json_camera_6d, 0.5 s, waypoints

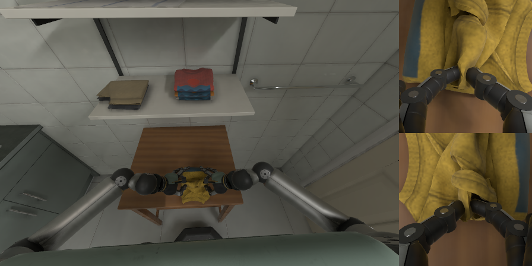R 35 261 674, -53 37 76, -7 -91 40, 3, tips 0 -9 144, 23 84 143, 0 11 147, -23 78 145. L -75 258 671, 51 32 80, 6 92 -40, 2, tips 0 9 144, 23 -77 145, 0 -11 148, -23 -77 145. Base. Head -3 49. Camera 1507, 0 -66 -75
{"right": {"position": [0.035, 0.261, 0.674], "rotation": [-0.842, -0.162, -0.514, -0.069, -0.913, 0.402], "gripper": 0.003, "thumb": [0.000, -0.009, 0.144], "index": [0.023, 0.084, 0.143], "middle": [0.000, 0.011, 0.147], "ring": [-0.023, 0.078, 0.145]}, "left": {"position": [-0.075, 0.258, 0.671], "rotation": [0.858, -0.248, -0.450, 0.056, 0.916, -0.397], "gripper": 0.002, "thumb": [0.000, 0.009, 0.144], "index": [0.023, -0.077, 0.145], "middle": [0.000, -0.011, 0.148], "ring": [-0.023, -0.077, 0.145]}, "base": [0.000, 0.000, 0.000], "head": [-0.052, 0.849]}

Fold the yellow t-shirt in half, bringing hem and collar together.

{"right": {"position": [0.034, 0.273, 0.671], "rotation": [-0.843, -0.162, -0.514, -0.070, -0.913, 0.402], "gripper": 0.000, "thumb": [0.000, 0.020, 0.126], "index": [0.023, 0.089, 0.140], "middle": [0.000, -0.032, 0.116], "ring": [-0.023, 0.079, 0.145]}, "left": {"position": [-0.076, 0.276, 0.665], "rotation": [0.858, -0.258, -0.445, 0.057, 0.908, -0.415], "gripper": 0.000, "thumb": [0.000, -0.018, 0.127], "index": [0.023, -0.077, 0.145], "middle": [0.000, 0.033, 0.115], "ring": [-0.023, -0.077, 0.145]}, "base": [0.000, 0.000, 0.001], "head": [-0.052, 0.849]}
